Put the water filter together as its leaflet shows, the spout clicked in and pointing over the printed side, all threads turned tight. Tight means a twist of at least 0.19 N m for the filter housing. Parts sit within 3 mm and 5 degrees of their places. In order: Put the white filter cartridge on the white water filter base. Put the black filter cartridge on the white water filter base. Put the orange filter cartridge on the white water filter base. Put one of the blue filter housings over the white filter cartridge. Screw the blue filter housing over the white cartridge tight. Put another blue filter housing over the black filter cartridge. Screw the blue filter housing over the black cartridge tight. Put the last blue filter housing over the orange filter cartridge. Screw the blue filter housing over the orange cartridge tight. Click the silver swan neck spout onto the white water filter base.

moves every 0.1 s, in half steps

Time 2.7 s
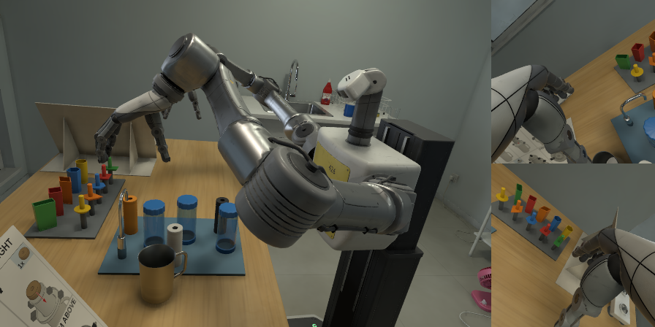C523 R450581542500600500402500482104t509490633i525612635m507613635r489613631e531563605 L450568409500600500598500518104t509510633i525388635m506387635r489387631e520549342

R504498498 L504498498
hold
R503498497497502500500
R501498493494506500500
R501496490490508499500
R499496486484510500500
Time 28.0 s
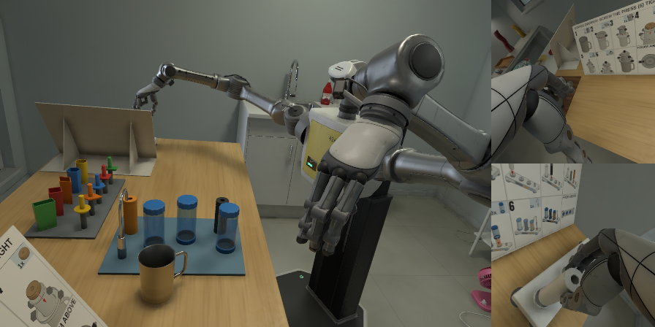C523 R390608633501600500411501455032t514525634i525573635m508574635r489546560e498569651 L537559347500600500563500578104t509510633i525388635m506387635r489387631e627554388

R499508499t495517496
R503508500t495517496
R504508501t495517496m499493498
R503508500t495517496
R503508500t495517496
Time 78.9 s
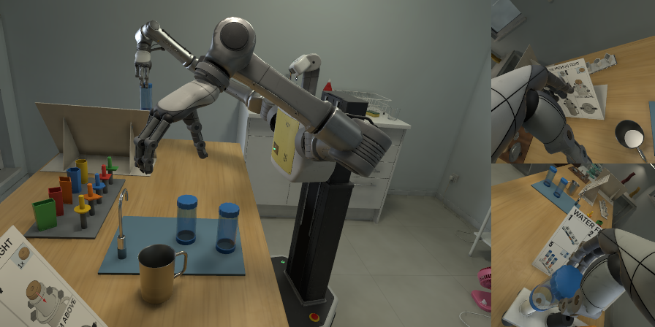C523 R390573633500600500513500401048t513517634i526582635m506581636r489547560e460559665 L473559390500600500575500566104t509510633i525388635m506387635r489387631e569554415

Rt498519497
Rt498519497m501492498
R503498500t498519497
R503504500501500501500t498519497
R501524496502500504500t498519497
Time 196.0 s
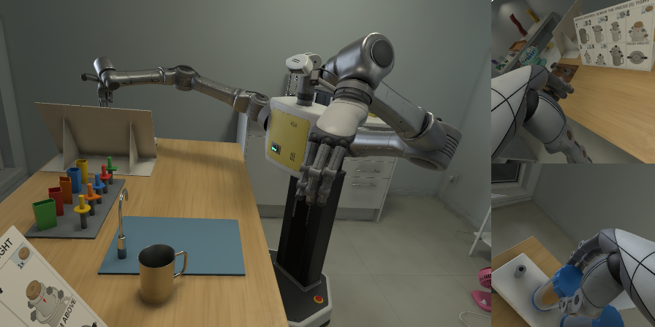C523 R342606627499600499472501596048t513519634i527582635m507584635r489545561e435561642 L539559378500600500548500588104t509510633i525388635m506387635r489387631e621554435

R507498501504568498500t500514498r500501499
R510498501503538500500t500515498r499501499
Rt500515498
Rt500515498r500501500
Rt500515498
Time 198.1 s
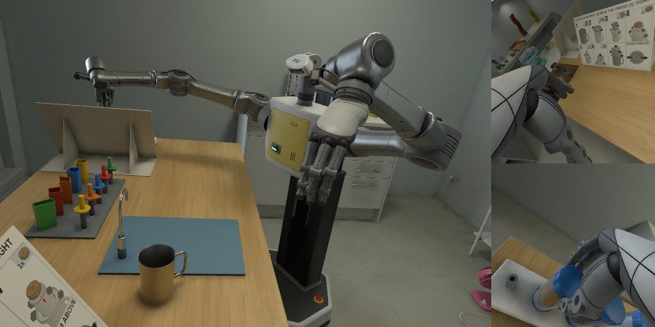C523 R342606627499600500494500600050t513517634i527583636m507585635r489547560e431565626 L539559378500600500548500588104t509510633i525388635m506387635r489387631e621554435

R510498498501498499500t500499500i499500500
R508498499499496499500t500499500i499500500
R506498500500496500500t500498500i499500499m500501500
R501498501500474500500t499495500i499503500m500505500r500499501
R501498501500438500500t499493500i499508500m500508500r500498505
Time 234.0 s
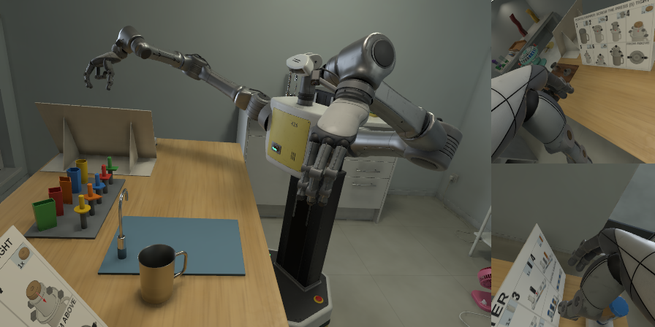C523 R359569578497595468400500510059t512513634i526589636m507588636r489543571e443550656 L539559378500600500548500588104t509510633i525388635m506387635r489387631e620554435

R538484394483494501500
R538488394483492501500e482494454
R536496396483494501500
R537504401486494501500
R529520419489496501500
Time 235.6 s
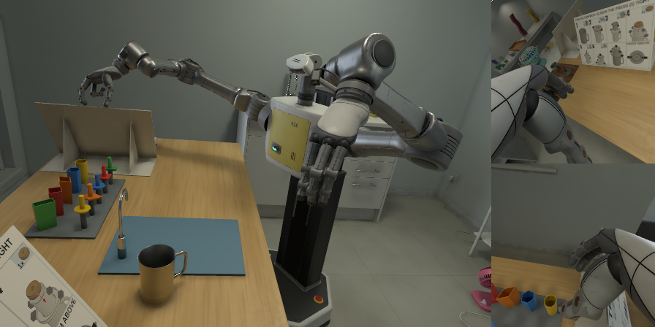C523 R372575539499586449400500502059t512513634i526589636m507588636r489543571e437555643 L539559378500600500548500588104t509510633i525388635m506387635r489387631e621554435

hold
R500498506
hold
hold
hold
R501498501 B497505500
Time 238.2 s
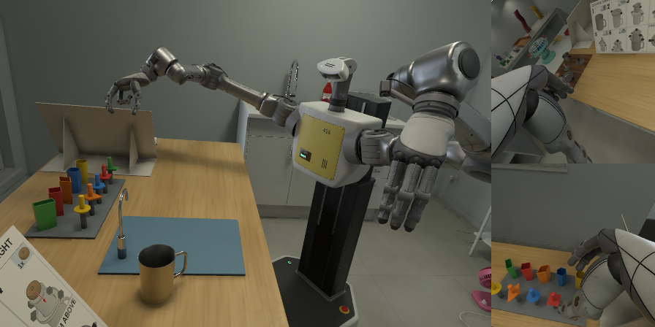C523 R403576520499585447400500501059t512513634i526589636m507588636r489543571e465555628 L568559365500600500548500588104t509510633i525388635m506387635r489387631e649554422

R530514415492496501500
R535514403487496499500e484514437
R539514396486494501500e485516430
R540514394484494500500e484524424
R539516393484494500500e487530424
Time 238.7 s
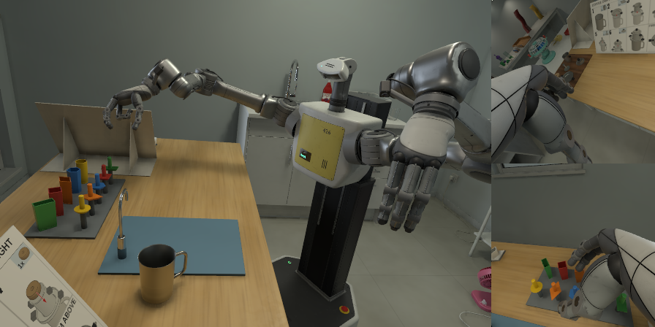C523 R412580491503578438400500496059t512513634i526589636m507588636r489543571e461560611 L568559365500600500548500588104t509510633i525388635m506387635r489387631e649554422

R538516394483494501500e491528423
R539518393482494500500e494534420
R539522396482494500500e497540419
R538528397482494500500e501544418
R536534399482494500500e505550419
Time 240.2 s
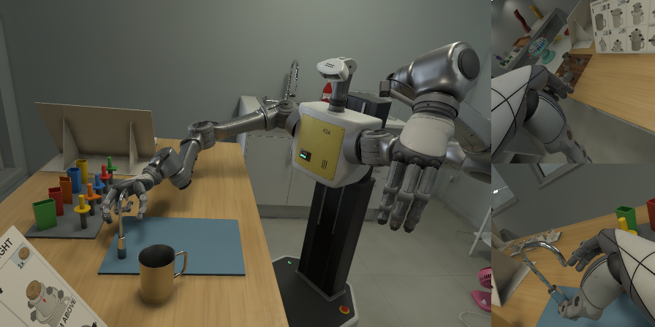C523 R431626437517550415402500481059t512513634i526589636m507588636r489543571e466607572 L568559365500600500548500588104t509510633i525388635m506387635r489387631e649554422

R506528481497500500500
R503510487
hold
R500498503
Re501494493
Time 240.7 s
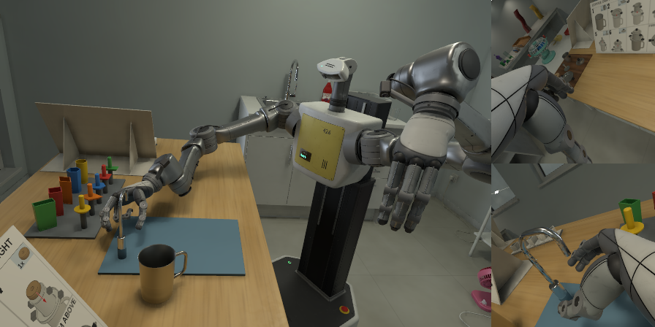C523 R432630434517549414402500480059t512513634i526589636m507588636r489543571e469611569 L568559365500600500548500588104t509510633i525388635m506387635r489387631e649554422

hold
hold
hold
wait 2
R499496501
hold
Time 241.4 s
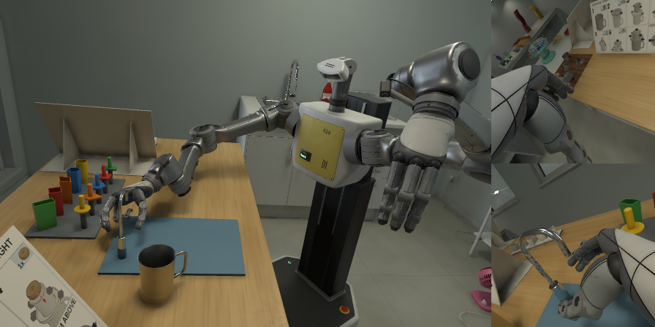C523 R431630434517549414402500481059t512513634i526589636m507588636r489543571e468610568 L568559365500600500548500588104t509510633i525388635m506387635r489387631e649554422

hold
hold
R503502497t501504500i500496500m500496500
R505506488499500501500t501507500i500493500m500495500
R506510478t501505500i500495500m500495500
R506514476t501504500i500494500m500494500
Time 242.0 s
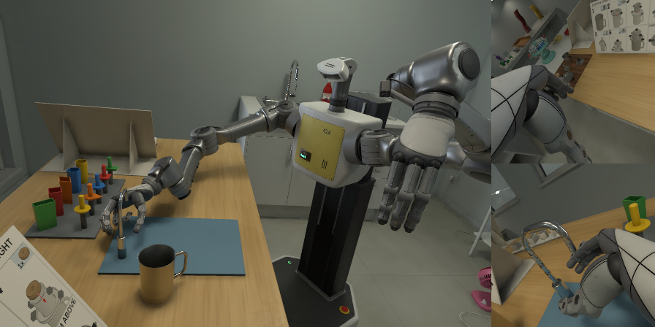C523 R432632430517549414402500480048t513519634i526583636m507583636r489543571e470611565 L568559365500600500548500588104t509510633i525388635m506387635r489387631e649554422

R506514476t501503500i500495500m500494500
R506512478t501503500
R507508483t500499500m500499500
R505506488t500504499i499497499m500498499
R501502496t500501500i499500500m499500500
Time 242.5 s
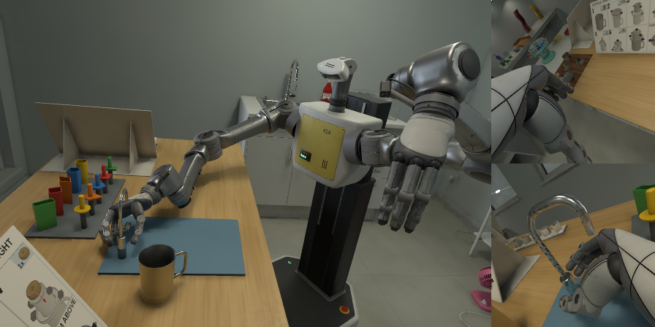C523 R433636424517548414402500480040t514521634i526577635m507578635r489543571e475614558 L568559365500600500548500588104t509510633i525388635m506387635r489387631e649554422

Ri499500500
Rt500503500i500498500m500498500r500500499
Rt500501500i501501500m501500500r500500501
Rm500501500
Rr500500501
R503498503
hold
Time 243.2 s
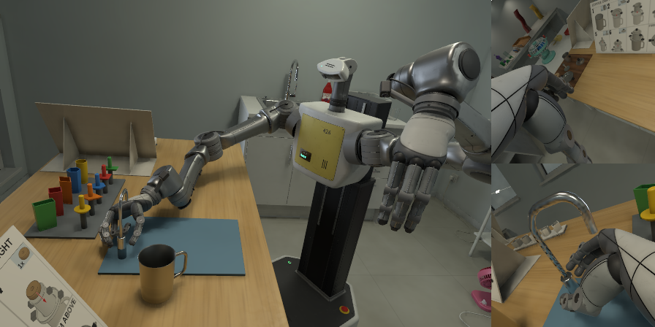C523 R433636424517548414402499481038t514524634i526578635m506578635r489543572e475614557 L568559365500600500548500588104t509510633i525388635m506387635r489387631e649554422

hold
R500498503
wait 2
Rt500503501i500496500m500496500
R502498504t501504501i500495500m500495500
Rt501505500i500495500m500495500
Rt501506500i500494500m500495500
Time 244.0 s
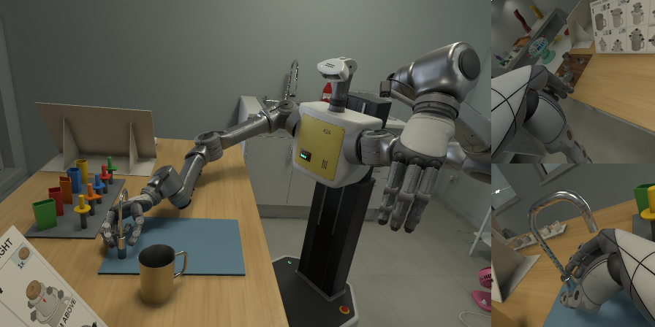C523 R433636424517548414402499481030t515527634i526573636m506573635r489543572e475614557 L568559365500600500548500588104t509510633i525388635m506387635r489387631e649554422

Rt501505500i500495500m500495500
Rt501504500i500494500m500495500
Rt501505500i500494500m500495500
Rt501505500i500494500m500495500
Rt500500499i500494500m500499500
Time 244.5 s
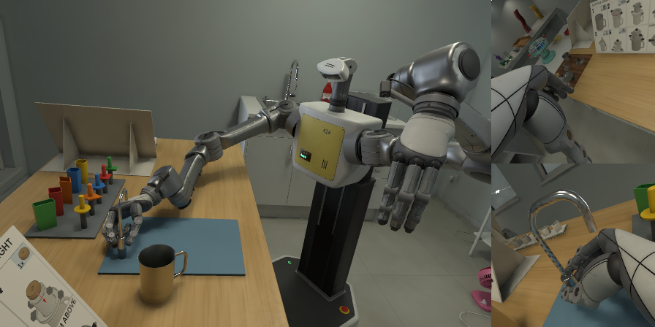C523 R433636424517548414402499481017t516533635i526565636m506567636r489543572e475614557 L568559365500600500548500588104t509510633i525388635m506387635r489387631e649554422

Rt500505499i499497499m500498499r500500499
Rt501513496i498495498m500495497r500500497
Rt502520494i498493497m500492496r500500497
R502492504t502520493i498492496m500491496r500500497
R502482504t502519494i498491497r500500497
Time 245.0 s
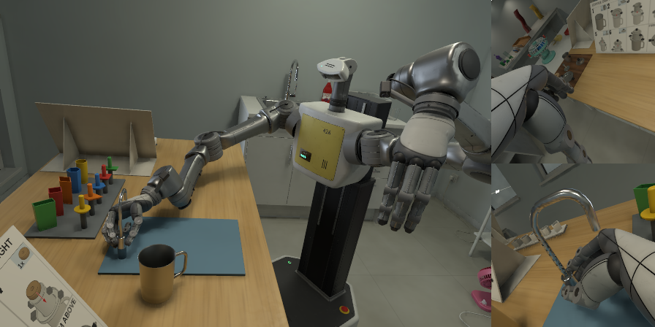C523 R433636424517549414402499481013t516535634i526564635m507566635r489543569e475614558 L568559365500600500548500588104t509510633i525388635m506387635r489387631e649554422

R500470503499500499500t502518494r500500497
R502466504t501518494i499491497r500500497e491470495
R503464503t501515495i499492497m499492497r500500497e493468496
R500458503t501517495m499491497r500501497e494470495
R502448504t501518494i498491497m499491496r500501497e491466495
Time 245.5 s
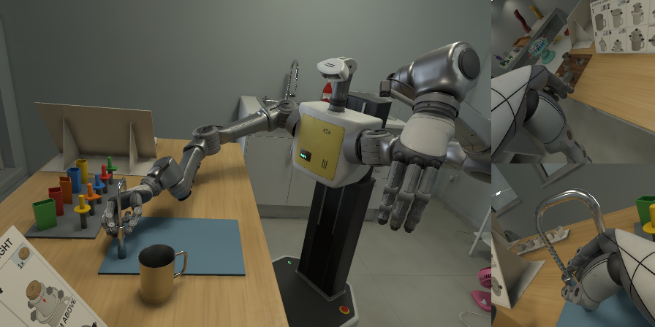C523 R433627424517548414402500481013t516535634i526563635m506566635r489544563e473607558 L568559365500600500548500588104t509510633i525388635m506387635r489387631e649554422

R500432506t501518494
R498412509t501518494i499492497m500490496r500501498
R499390510t501518494
R497376519501502499500t501518494r499502499e486416506
R496374526t501518495e487410512
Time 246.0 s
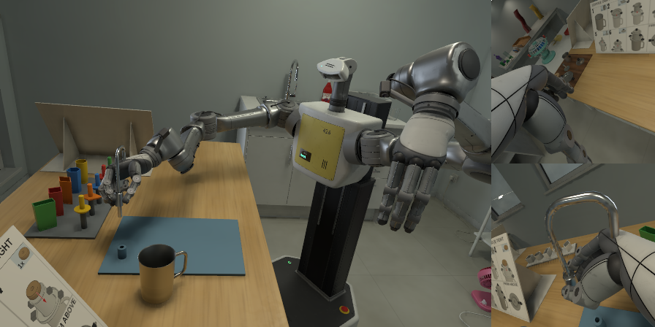C523 R433605425517548414402500481012t516536634i526563635m507566635r489545561e468591561 L568559365500600500548500588104t509510633i525388635m506387635r489387631e649554422

R492378536501502501500t501518495e487418521 Le494502498
R486386549501502501500t501518495e488426529
R480400562500502500500t501517494e486436543
R476422575500502500500t501517494
R471446590500502500500t501517494
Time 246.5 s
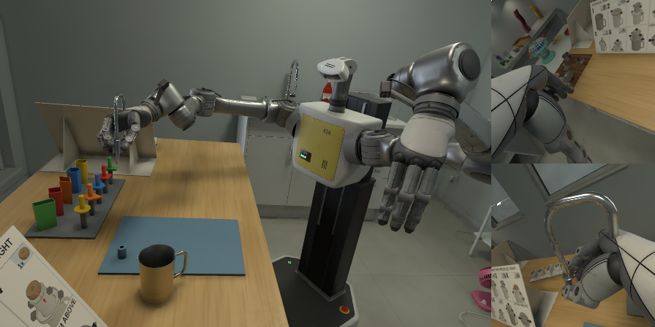C523 R429575438514548413401500484012t516536634i526563635m507566636r489547560e463572573 L568559365500600500548500588104t509510633i525388635m506387635r489387631e649554422

R466466604500502500500t500517494
R463480614t500517494e480488598
R462488621500502500500t500517494e486484603
R461488623t500517494
R461488623501502499500t500517494
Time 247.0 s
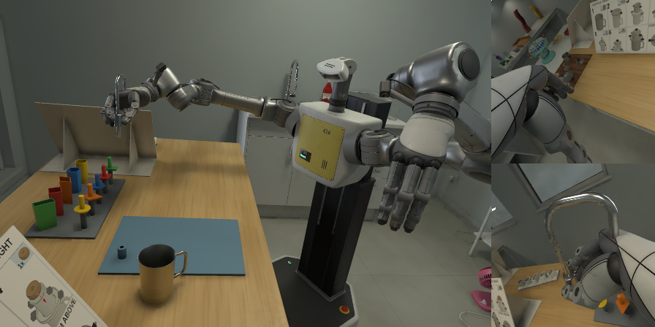C523 R418567470512548413401500487012t516536634i526563635m507566636r489547560e459568601 L568559365500600500548500588104t509510633i525388635m506387635r489387631e649554422

R461488623t500517494
R461488623501502501500t500517494e513482597
R461488623500502500500t500517495i498493498
R461488623t500517495
R461488623501502499500t500517494
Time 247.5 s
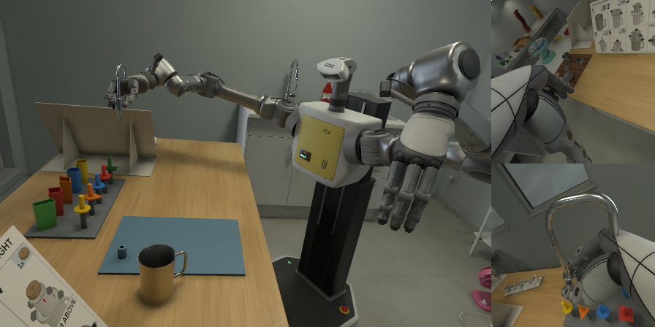C523 R408565500510548413401500489012t516536634i526563635m507566636r489547560e463565629 L568559365500600500548500588104t509510633i525388635m506387635r489387631e649554422

R462488621t500517494e532480579
R462488621501502501500t500517494e534480573
R462488621501504501500t500517494e534484565
R462490621t500517494e535486557
R462494621501502499500t500517494e533488550
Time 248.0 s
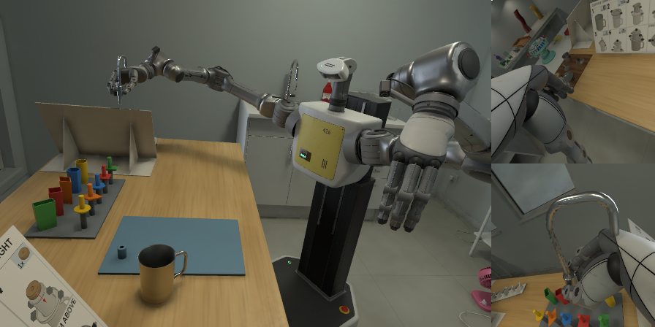C523 R396562537507548413400500492012t516536634i525563635m507566636r489547560e473560650 L568559365500600500548500588104t509510633i525388635m506387635r489387631e649554422

R462496618500504500500t500517494m499489495
R462498618t500517494
R462500621t499517494
R463504620501502499500t499517494
R463512620501504499500t499517494
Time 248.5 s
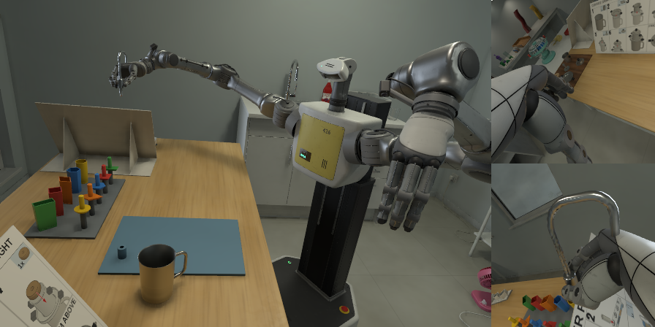C523 R385562566505548412400500494012t516536634i525563635m506566635r489547560e481559662 L568559365500600500548500588104t509510633i525388635m506387635r489387631e649554422

R465518618t499517494
R466528614501502501500t499517494
R467540610t499517494
R470554594t499517494e496514499
R477564571501502499500t499517495e493514496
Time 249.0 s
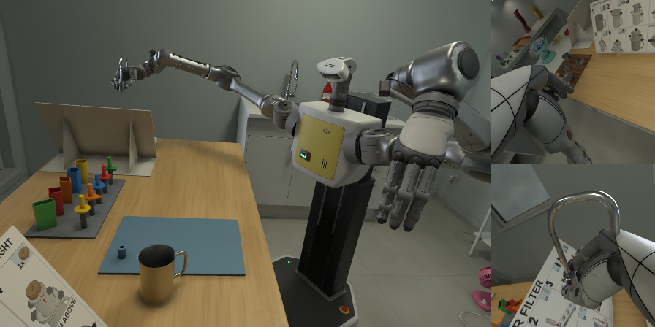C523 R374572600504548412400500496012t516536634i525563635m506566635r489547560e483562665 L568559365500600500548500588104t509510633i525388635m506387635r489387631e649554422

R487564545t498516495
R497554521501502501500t498516494
R502534507501502501500t498517494
R504512504t498517494
Rt498517495
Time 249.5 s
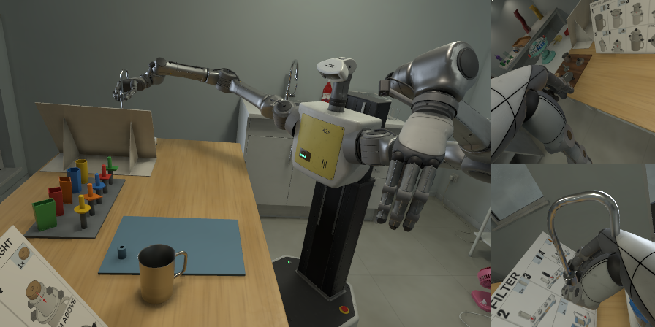C523 R372585606502548412400500497012t516536634i525563635m506566635r489547560e483564666 L567559365500600500548500588104t509510633i525388635m506387635r489387631e649554422

Rt498517495
Rt498517495
Rt498517494
Rt498517494
R503498497t497517494
Rt497516494
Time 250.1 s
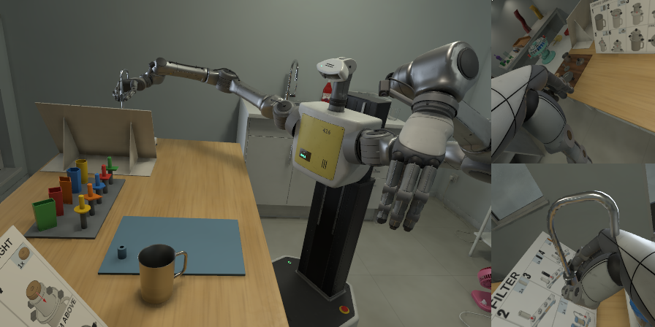C523 R372585606502548412400500497012t516536634i525563635m506566635r489547560e483564666 L568559365500600500548500588104t509510633i525388635m506387635r489387631e649554422

R504496498t497516494
Rt497516494
Rt497517495
Rt497517495
Rt497517495 B498494502
R503498500t497517495 B496485505
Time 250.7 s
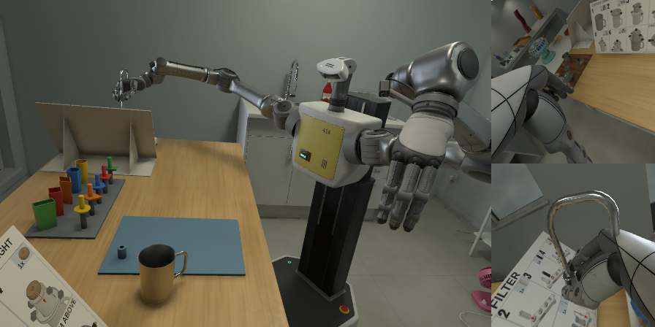C523 R372584605502549413400500497012t516536634i525563635m506565635r489547560e483564667 L568559365500600500548500588104t509510633i525388635m506387635r489387631e649554423

Rt497517494 B494474509
Rt496517494 B491464511
Rt496517494 B488455514
Rt496516494 B487447517
Rt496516494 B486442519
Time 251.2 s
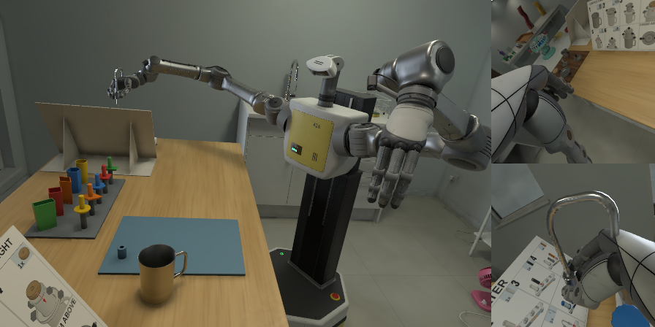C523 R362584615507548413400500493012t516536634i525563635m506565635r489547560e470564681 L569559384500600500544500590104t509510633i525388635m506387635r489387631e648554445

Rt496517495 B485439520
Rt496517495 B485437520
Rt496517495 B485436520
Rt496517494 B485439520
Rt495517494 B486444518
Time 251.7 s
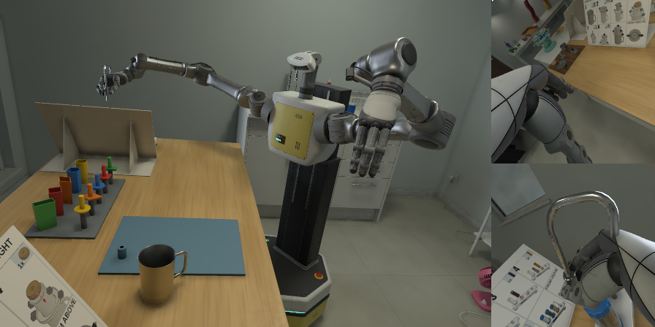C523 R345585628514548413401500485012t516536634i525563635m506565635r489547560e448564702 L569559415500600500537500593104t509510633i525388635m506387635r489387631e643554481

Rt495517494 B488450516
Rt495516495 B489457514
Rt495516495 B491467511
Rt495516494 B494477507
Rt495517494 B497487504
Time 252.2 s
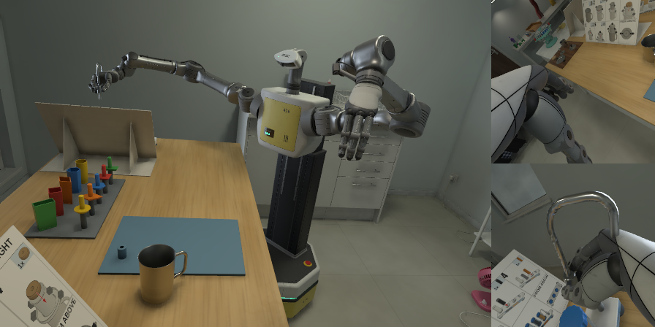C523 R334585636518548414402500480012t516535634i525563635m506565635r489547560e433564715 L568558434500600500532500595104t509510633i525388635m506387635r489387631e639554503

Rt495517495
Rt495516495
Rt494516495i499493498
Rt494517494
Rt494517494
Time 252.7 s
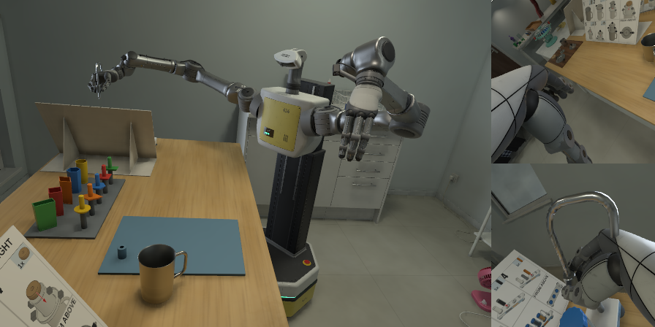C523 R334584636518548414402500480012t516535634i526563635m506565635r489547560e432564716 L568559434500600500532500595104t509510633i525388635m506387635r489387631e638554504

Rt494517494
Rt494516494
Rt494516494
Rt494516494
Rt494516495
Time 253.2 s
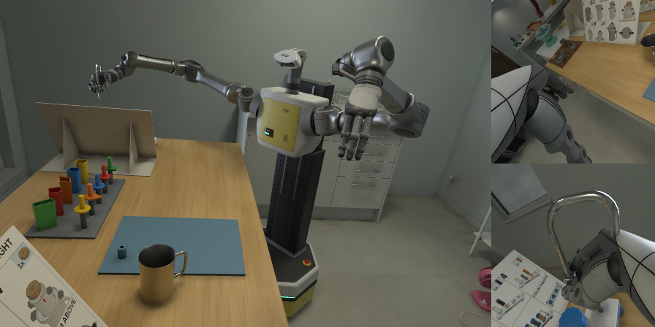C523 R334585636518548414402500480012t516535634i526562635m506565635r489547560e432564716 L568559434500600500532500595104t509510633i525388635m506387635r489387631e638554504

R497506500t494516495
R489520501t494517495
R476538500t494517495
R464552498t494517495
R457568497t494517494
